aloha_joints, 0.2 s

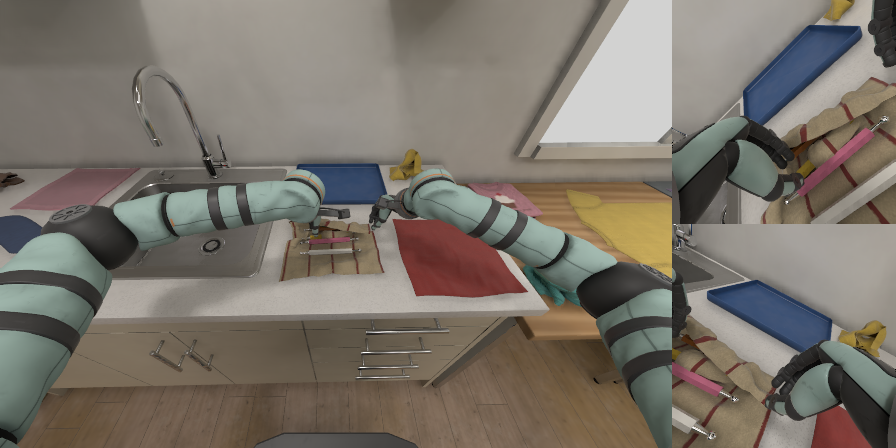R joints 66 50 -48 102 75 -78 91, 581 -99 966, 0 37 -93, 100 0 0, 8, tips 13 29 105, 18 50 105, 3 50 106. L joints 86 41 -71 98 80 -98 115, 568 53 956, 0 -5 -100, -99 -13 1, 16, tips 13 -26 104, 17 -54 105, 4 -54 105. Torso joints 233. Base. Head 0 35. Camera 155 -1 1362, 73 0 -68, 0 -100 0
[1.505, 0.713, -1.240, 1.705, 1.392, -1.715, 2.014, 0.20, 0.013, -0.026, 0.104, 0.017, -0.054, 0.105, 0.004, -0.054, 0.105, 1.153, 0.875, -0.845, 1.775, 1.307, -1.365, 1.594, 0.11, 0.013, 0.029, 0.105, 0.018, 0.050, 0.105, 0.003, 0.050, 0.106, 0.233, 0.000, 0.000, 0.000, 0.000, 0.611]

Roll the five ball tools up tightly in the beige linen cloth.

[1.496, 0.708, -1.238, 1.681, 1.369, -1.695, 1.993, 0.17, 0.013, -0.026, 0.104, 0.017, -0.053, 0.105, 0.004, -0.053, 0.106, 1.153, 0.875, -0.845, 1.775, 1.307, -1.365, 1.593, 0.10, 0.013, 0.029, 0.104, 0.018, 0.050, 0.105, 0.003, 0.050, 0.106, 0.233, 0.000, 0.000, 0.000, 0.001, 0.611]
